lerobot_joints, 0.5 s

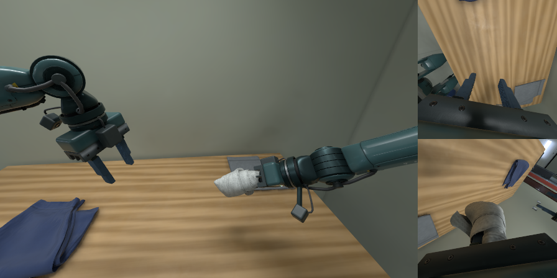R joints -34 137 17 127 -115 -12 -100, 440 -116 1044, 41 73 -54, -50 68 54, 3. L joints 117 50 -95 107 -69 89 124, 434 179 1116, 10 -15 -98, 90 -41 15, 50. Torso joints 393. Base. Head -5 28. Camera 120 -8 1350, 88 -7 -46, -8 -100 0
{"right_j1.pos": -34.0, "right_j2.pos": 137.4, "right_j3.pos": 17.1, "right_j4.pos": 127.0, "right_j5.pos": -115.3, "right_j6.pos": -11.8, "right_j7.pos": -99.9, "right_grip.pos": 3, "left_j1.pos": 116.7, "left_j2.pos": 49.5, "left_j3.pos": -95.1, "left_j4.pos": 107.0, "left_j5.pos": -69.1, "left_j6.pos": 89.3, "left_j7.pos": 123.6, "left_grip.pos": 46, "t1.pos": 393.2, "forward.pos": 0.0, "left.pos": 0.0, "turn_left.pos": 0.0, "pan.pos": -4.6, "tilt.pos": 27.6}

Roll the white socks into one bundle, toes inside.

{"right_j1.pos": -34.0, "right_j2.pos": 137.4, "right_j3.pos": 17.1, "right_j4.pos": 127.0, "right_j5.pos": -115.3, "right_j6.pos": -11.8, "right_j7.pos": -99.9, "right_grip.pos": 0, "left_j1.pos": 116.7, "left_j2.pos": 49.6, "left_j3.pos": -95.1, "left_j4.pos": 107.0, "left_j5.pos": -69.1, "left_j6.pos": 89.3, "left_j7.pos": 123.6, "left_grip.pos": 46, "t1.pos": 393.2, "forward.pos": 0.0, "left.pos": 15.9, "turn_left.pos": 0.0, "pan.pos": -4.6, "tilt.pos": 27.7}
